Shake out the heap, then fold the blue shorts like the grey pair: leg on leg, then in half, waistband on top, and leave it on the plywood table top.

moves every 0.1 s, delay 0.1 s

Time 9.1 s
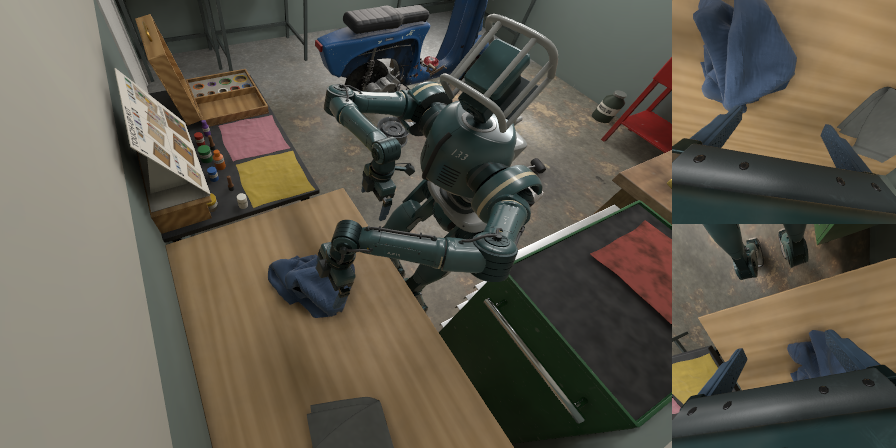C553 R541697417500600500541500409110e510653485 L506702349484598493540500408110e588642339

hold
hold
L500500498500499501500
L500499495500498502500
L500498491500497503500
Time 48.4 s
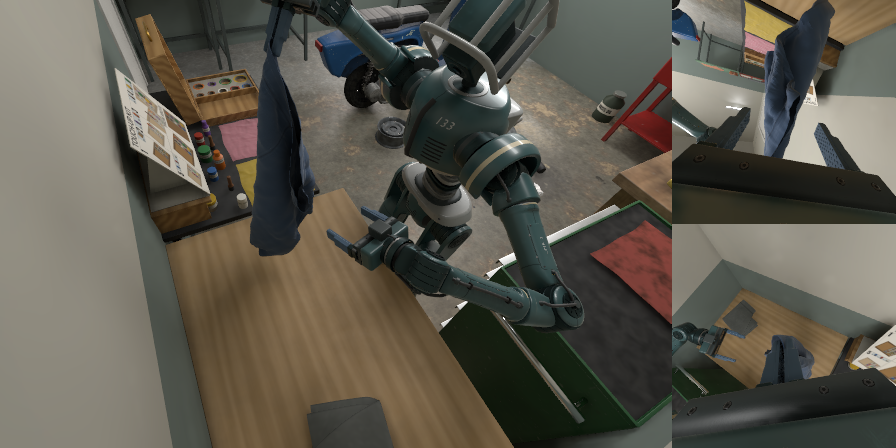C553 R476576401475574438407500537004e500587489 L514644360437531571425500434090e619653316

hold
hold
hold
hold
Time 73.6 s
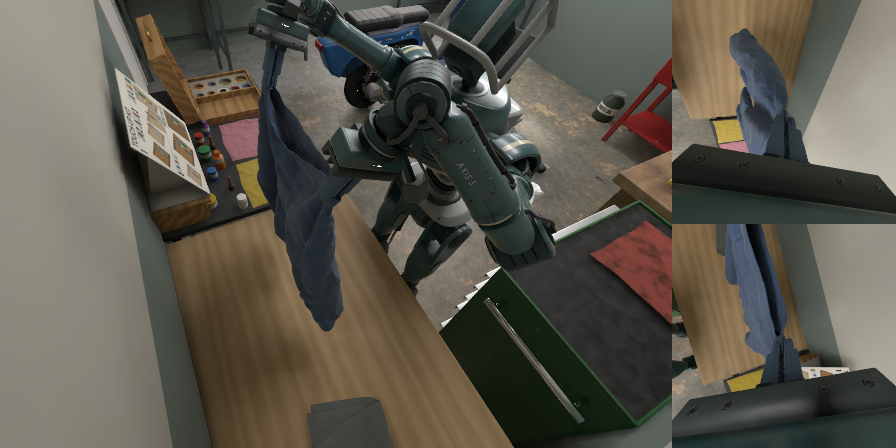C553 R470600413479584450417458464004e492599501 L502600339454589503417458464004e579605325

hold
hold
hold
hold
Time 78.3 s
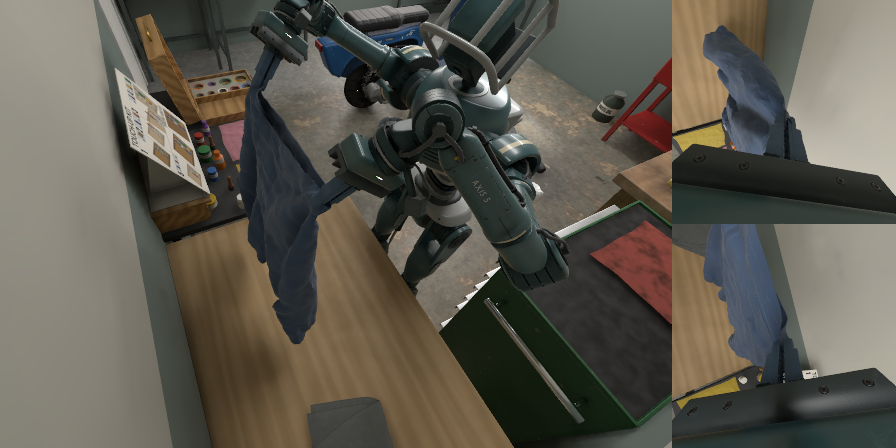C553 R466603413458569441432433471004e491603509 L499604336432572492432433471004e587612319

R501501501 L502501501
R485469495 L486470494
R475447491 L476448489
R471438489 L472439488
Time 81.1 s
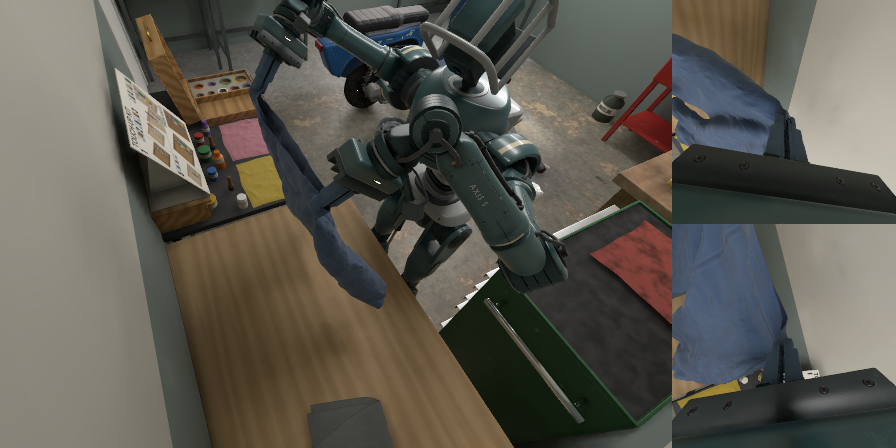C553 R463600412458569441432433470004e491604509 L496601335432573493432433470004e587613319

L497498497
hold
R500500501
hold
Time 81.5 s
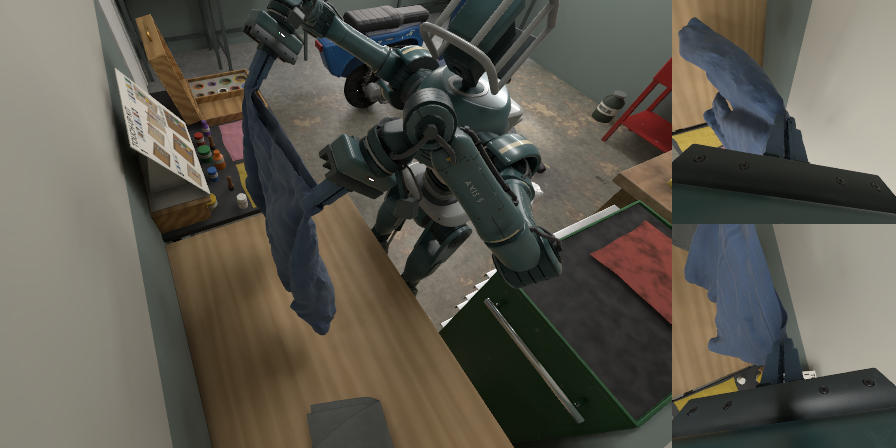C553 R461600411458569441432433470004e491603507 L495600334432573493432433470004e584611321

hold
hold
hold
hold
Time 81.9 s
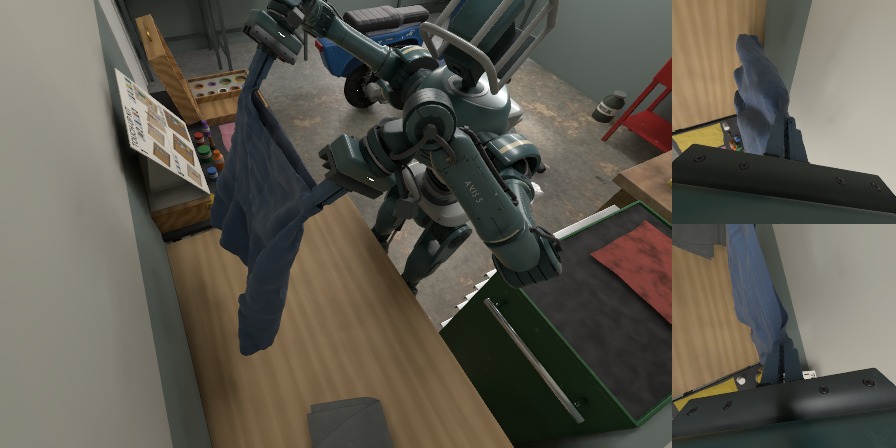C553 R461600411458569441432433470004e491603507 L495600334432573493432433470004e584611320

hold
hold
hold
hold
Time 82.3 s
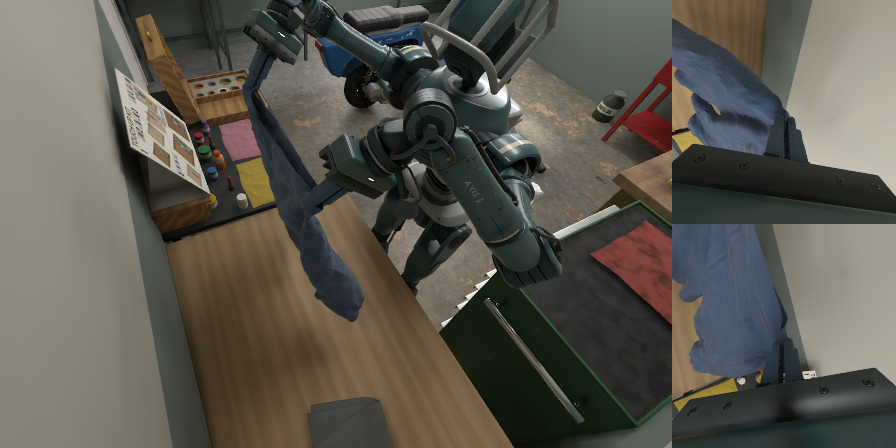C553 R461600411458569441432433470004e491603507 L495600334432573493432433470004e584611320

hold
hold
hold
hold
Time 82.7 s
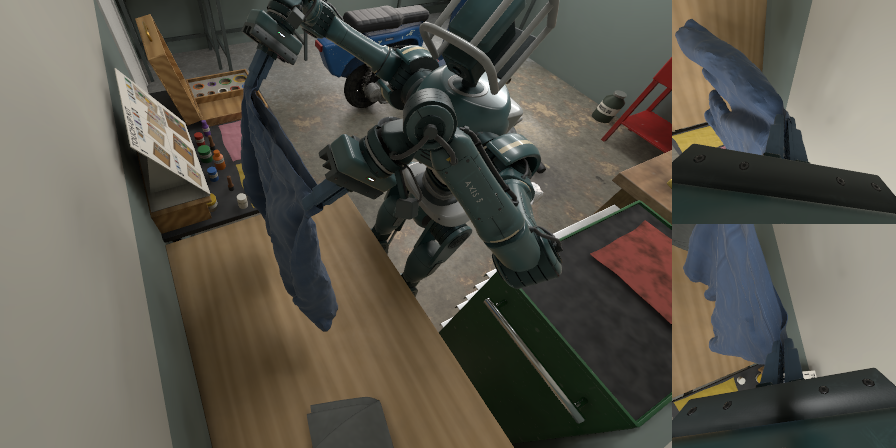C553 R461600411458569441432433470004e491603507 L495600334432573493432433470004e584611320

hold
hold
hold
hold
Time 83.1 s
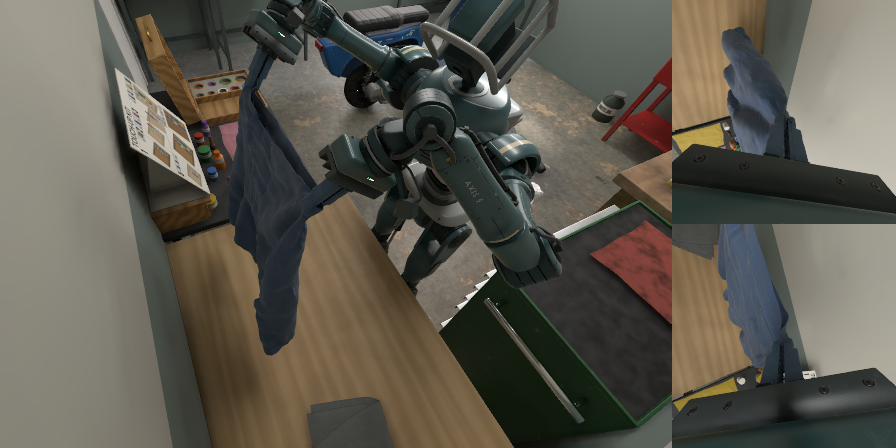C553 R461600411458569441432433470004e491603507 L495600334432573493432433470004e584611320

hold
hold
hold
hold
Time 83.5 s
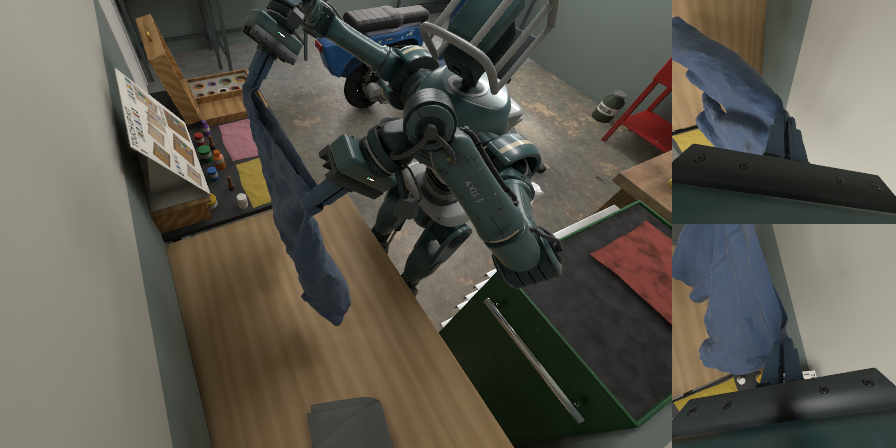C553 R461600411458569441432433470004e491603507 L495600334432573493432433470004e584611320

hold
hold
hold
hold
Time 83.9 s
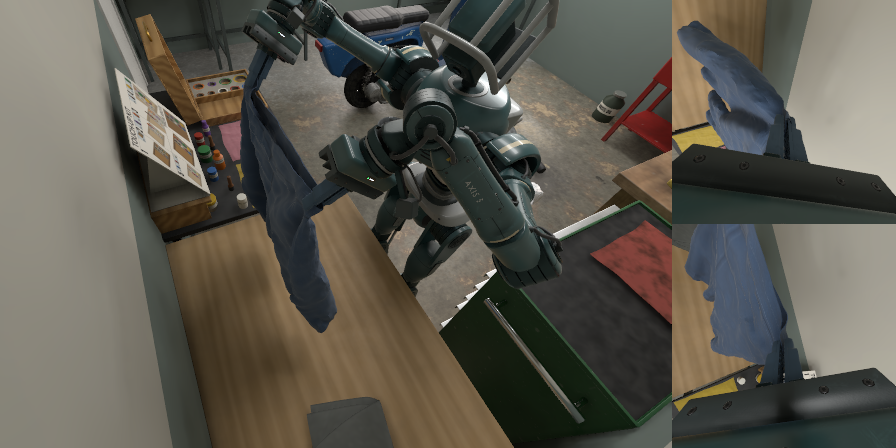C553 R461600411458569441432433470004e491603507 L495600334432573493432433470004e584611320

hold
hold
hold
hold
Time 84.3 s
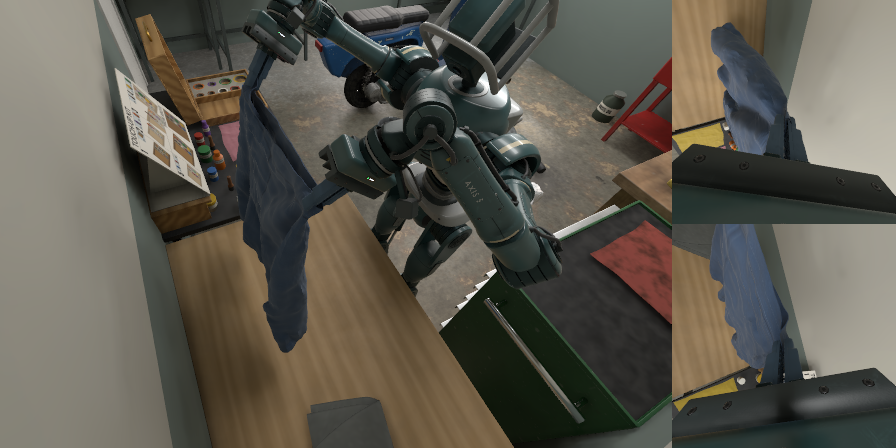C553 R461600411458569441432433470004e491603507 L495600334432573493432433470004e584611320

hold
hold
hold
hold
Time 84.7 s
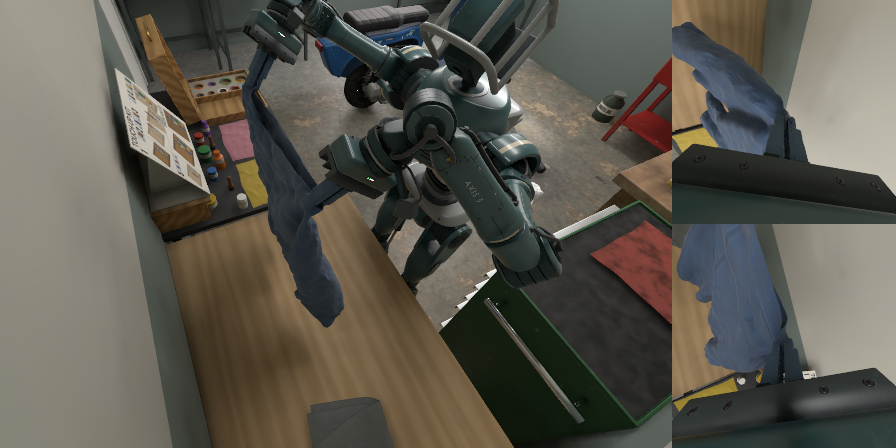C553 R461600411458569441432433470004e491603507 L495600334432573493432433470004e584611320

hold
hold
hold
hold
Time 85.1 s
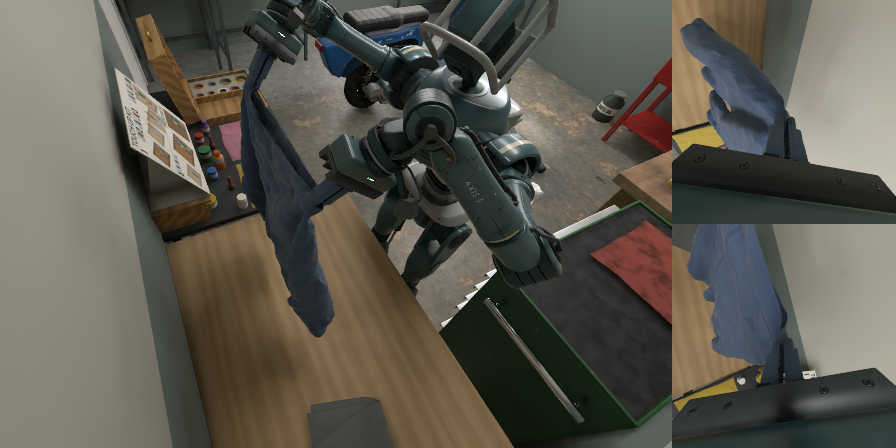C553 R461600411458569441432433470004e491603507 L495600334432573493432433470004e584611320

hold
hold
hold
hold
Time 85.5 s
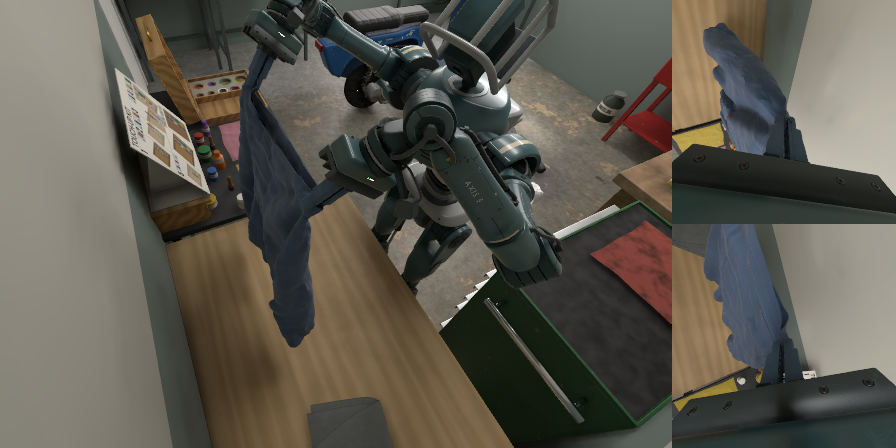C553 R461600411458569441432433470004e491603507 L495600334432573493432433470004e584611320

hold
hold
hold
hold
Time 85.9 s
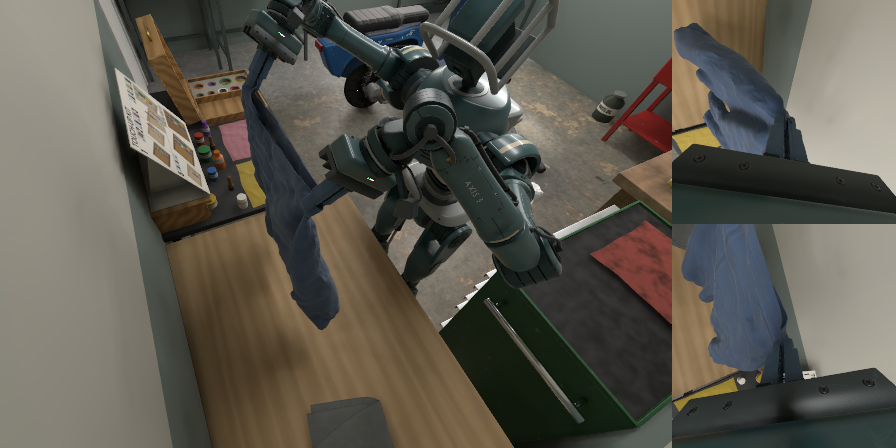C553 R461600411458569441432433470004e491603507 L495600334432573493432433470004e584611320

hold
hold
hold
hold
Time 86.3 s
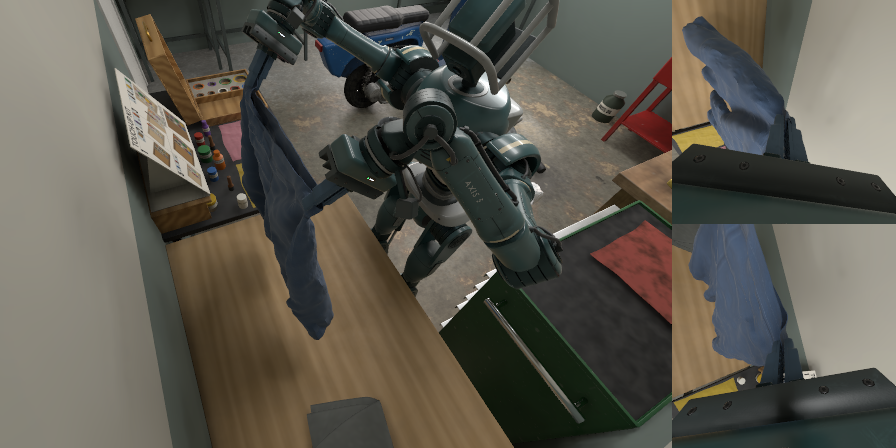C553 R461600411458569441432433470004e491603507 L495600334432573493432433470004e584611320

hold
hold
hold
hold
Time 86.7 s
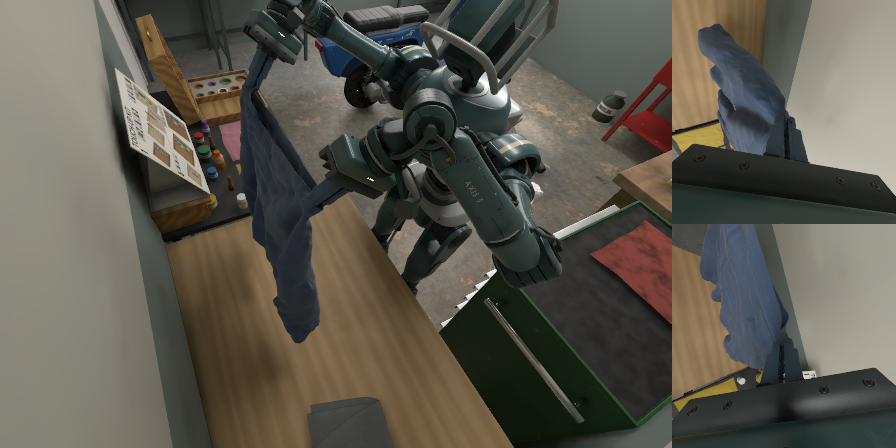C553 R461600411458569441432433470004e491603507 L495600334432573493432433470004e584611320

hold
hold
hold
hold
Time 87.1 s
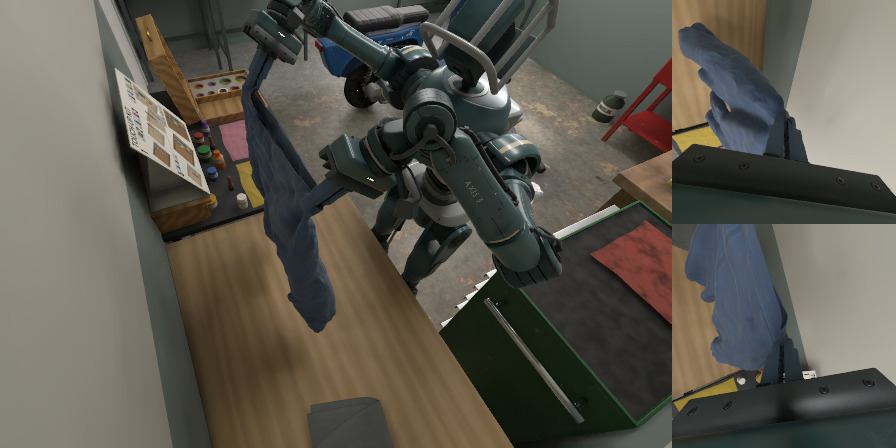C553 R461600411458569441432433470004e491603507 L495600334432573493432433470004e584611320

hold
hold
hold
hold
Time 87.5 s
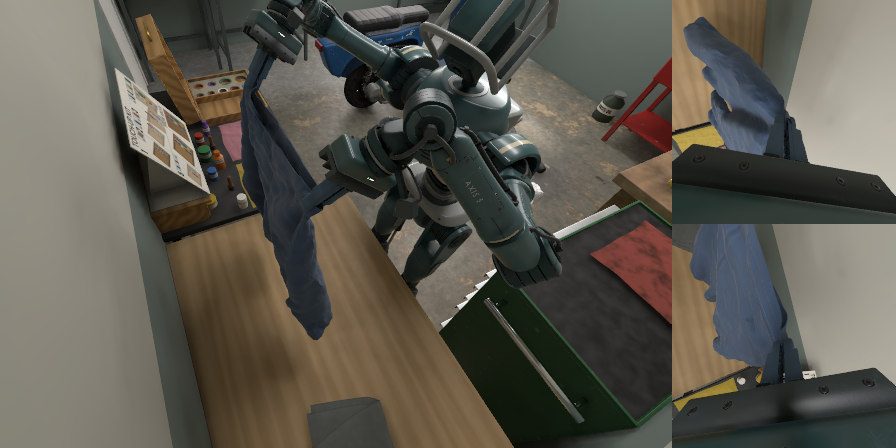C553 R461600411458569441432433470004e491603507 L495600334432573493432433470004e584611320

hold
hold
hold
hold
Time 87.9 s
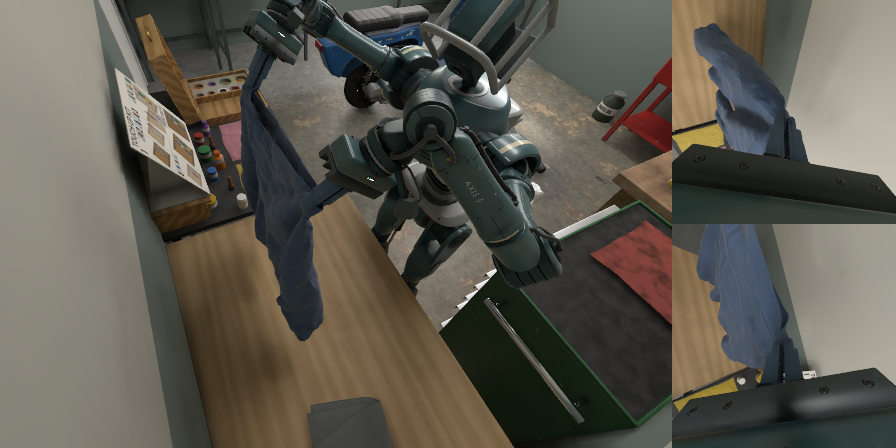C553 R461600411458569441432433470004e491603507 L495600334432573493432433470004e584611320

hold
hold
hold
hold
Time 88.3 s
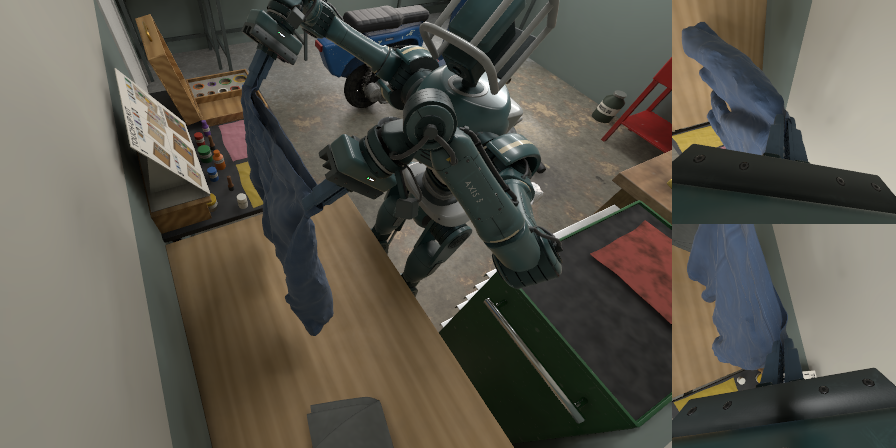C553 R461600411458569441432433470004e491603507 L495600334432573493432433470004e584611320

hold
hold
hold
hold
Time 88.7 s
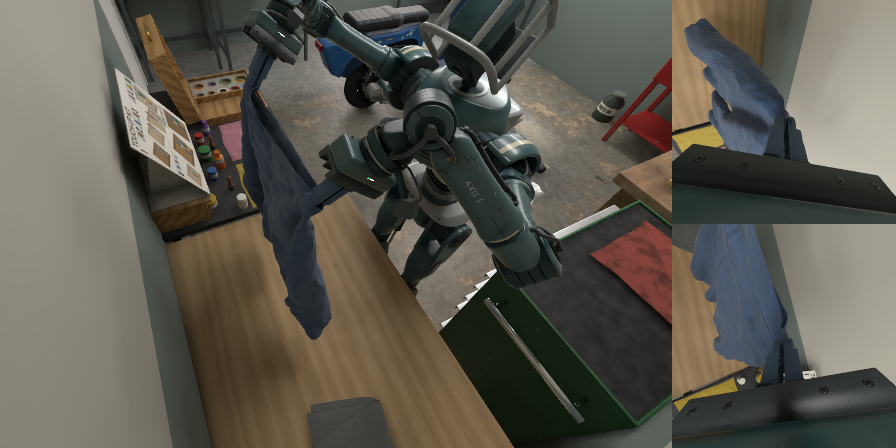C553 R461600411458569441432433470004e491603507 L495600334432573493432433470004e584611320

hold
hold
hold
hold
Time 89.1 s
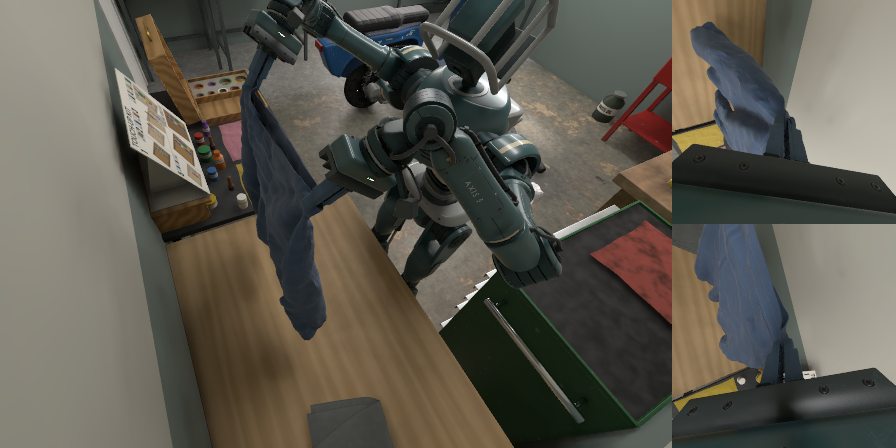C553 R461600411458569441432433470004e491603507 L495600334432573493432433470004e584611320

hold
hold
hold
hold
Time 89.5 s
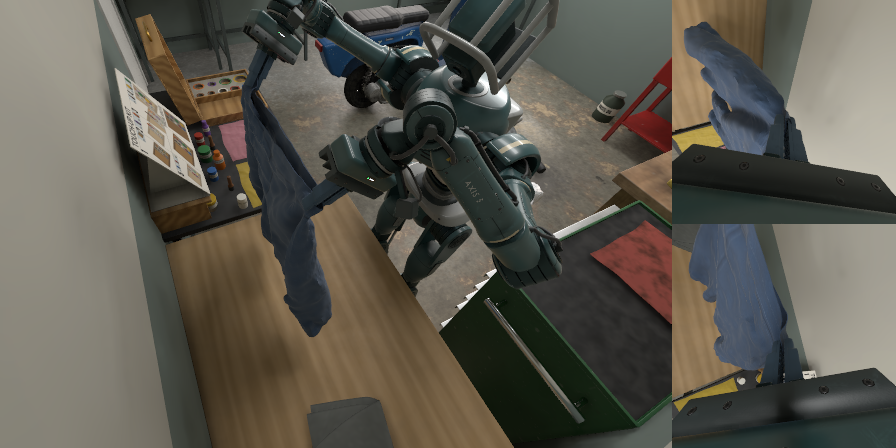C553 R461600411458569441432433470004e491603507 L495600334432573493432433470004e584611320

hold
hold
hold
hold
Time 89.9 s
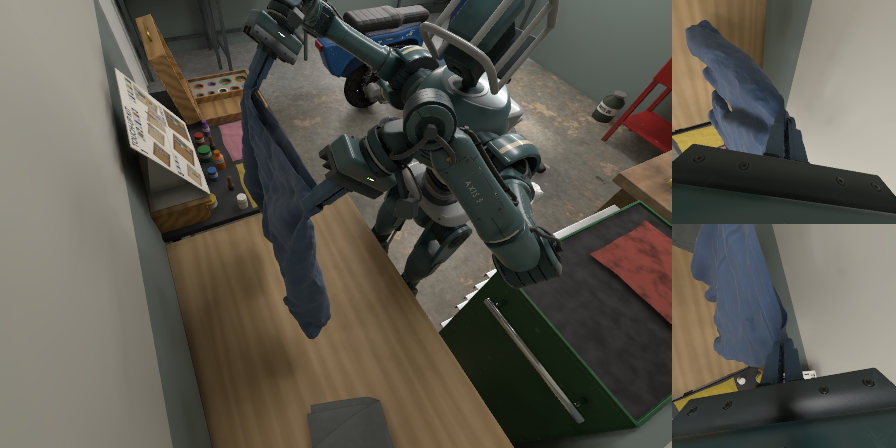C553 R461600411458569441432433470004e491603507 L495600334432573493432433470004e584611320

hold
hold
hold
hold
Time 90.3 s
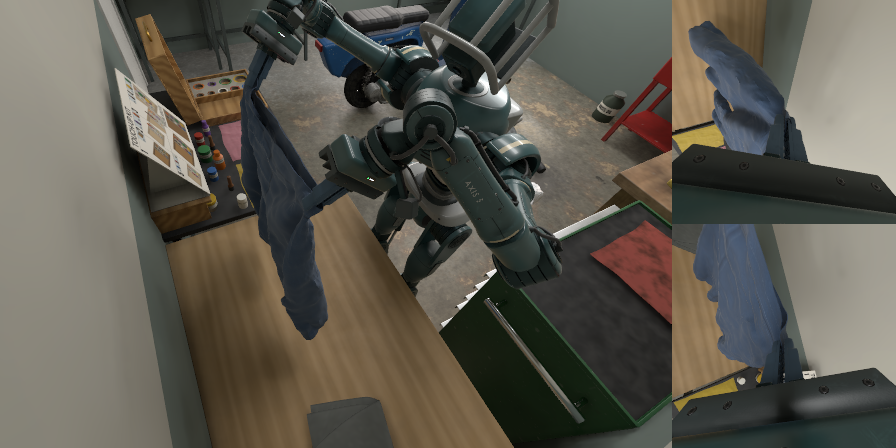C553 R461600411458569441432433470004e491603507 L495600334432573493432433470004e584611320

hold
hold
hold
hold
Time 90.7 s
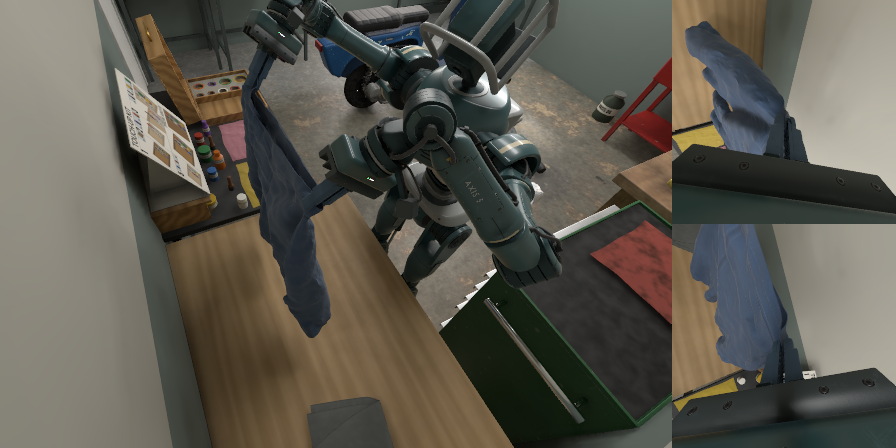C553 R461600411458569441432433470004e491603507 L495600334432573493432433470004e584611320

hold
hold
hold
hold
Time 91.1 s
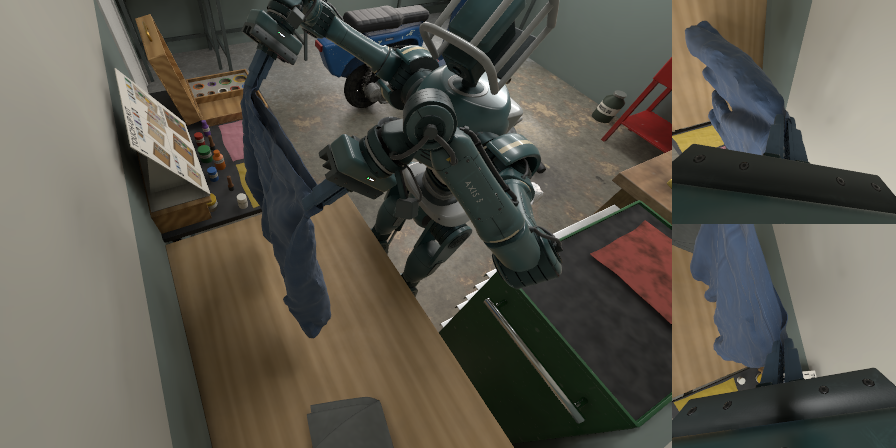C553 R461600411458569441432433470004e491603507 L495600334432573493432433470004e584611320

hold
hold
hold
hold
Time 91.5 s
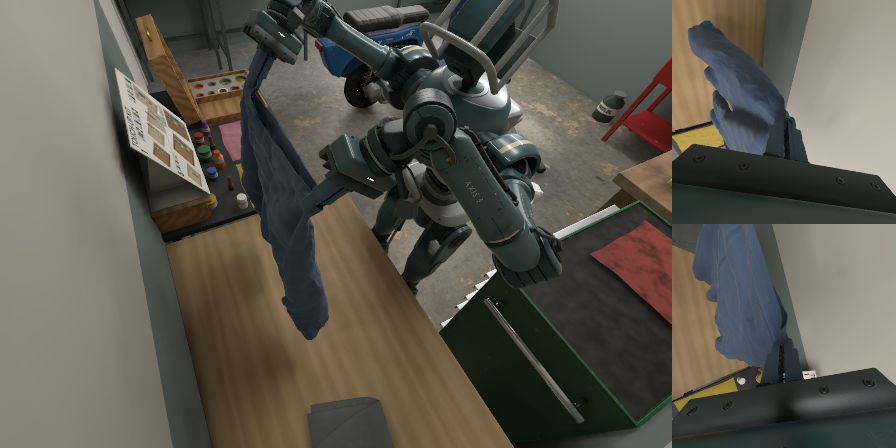C553 R461600411458569441432433470004e491603507 L495600334432573493432433470004e584611320

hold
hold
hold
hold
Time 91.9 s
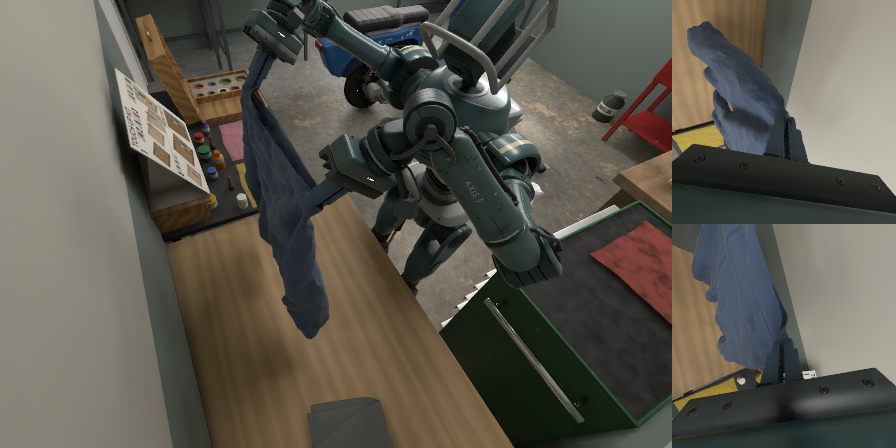C553 R461600411458569441432433470004e491603507 L495600334432573493432433470004e584611320

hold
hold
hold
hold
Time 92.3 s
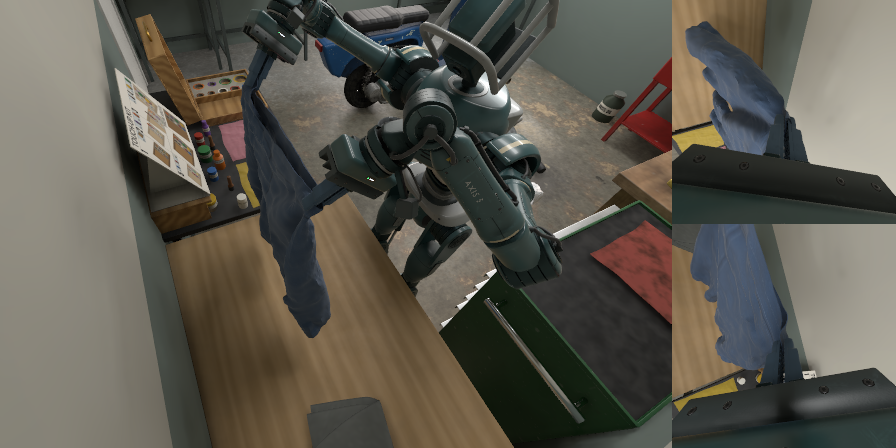C553 R461600411458569441432433470004e491603507 L495600334432573493432433470004e584611320

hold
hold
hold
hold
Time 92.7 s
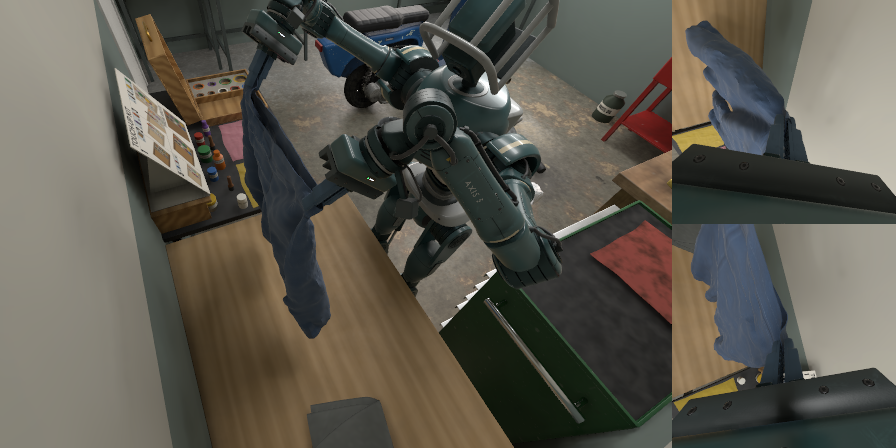C553 R461600411458569441432433470004e491603507 L495600334432573493432433470004e584611320

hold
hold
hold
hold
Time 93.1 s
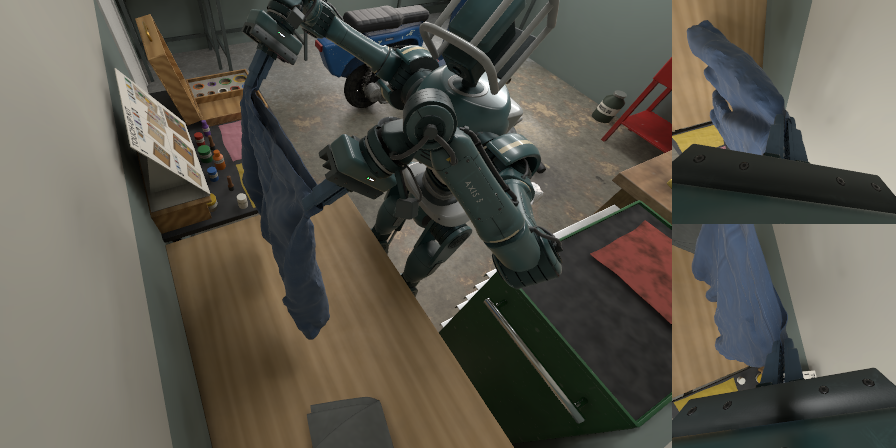C553 R461600411458569441432433470004e491603507 L495600334432573493432433470004e584611320

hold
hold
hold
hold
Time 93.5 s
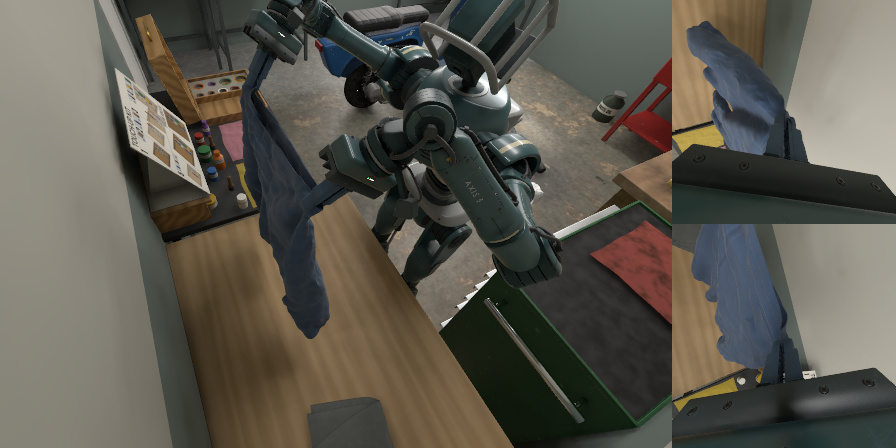C553 R461600411458569441432433470004e491603507 L495600334432573493432433470004e584611320

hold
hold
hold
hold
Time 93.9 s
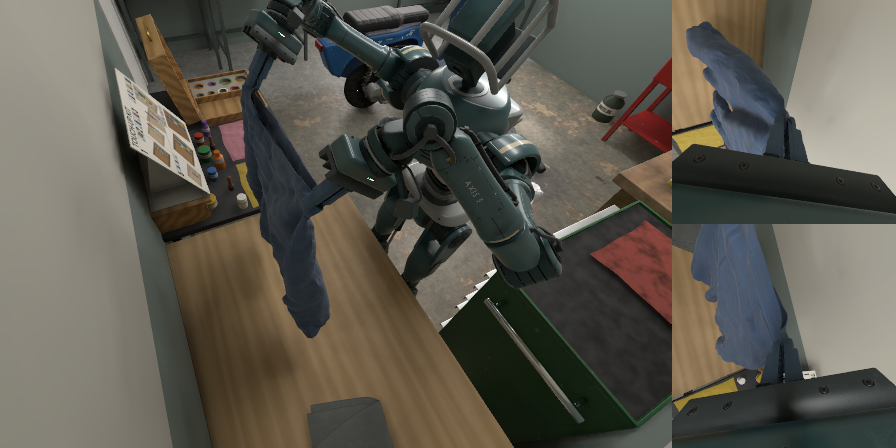C553 R461600411458569441432433470004e491603507 L495600334432573493432433470004e584611320

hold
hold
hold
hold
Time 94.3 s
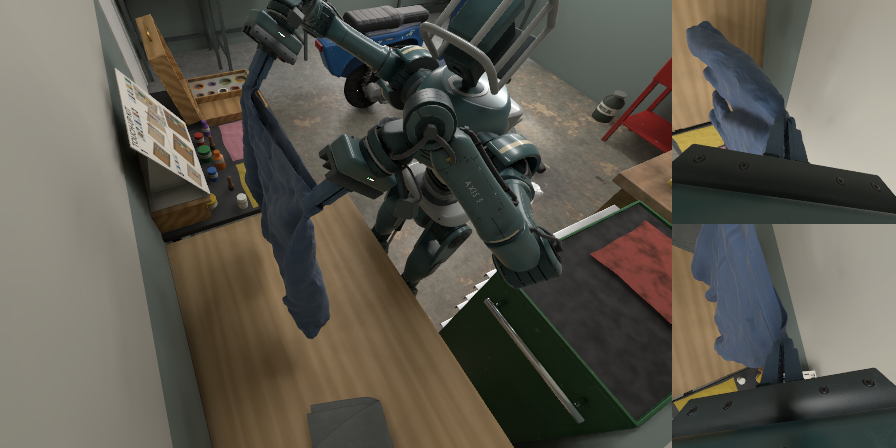C553 R461600411458569441432433470004e491603507 L495600334432573493432433470004e584611320

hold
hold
R499499500 L500500500
R496500499500500501500 L497501498499500501500
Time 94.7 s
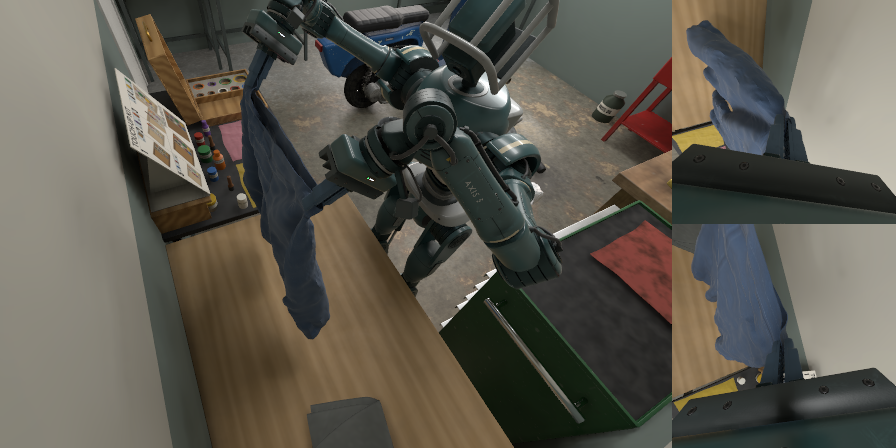C553 R461600411458569441432433470004e491603507 L495600334432573493432433470004e584611320

R492502497500500503500 L492502496499500503500
R484506493499500505500 L484505492498500505500
R476508490497500506500 L477507488497500506500
R468510486496500508500 L468510485497500508500
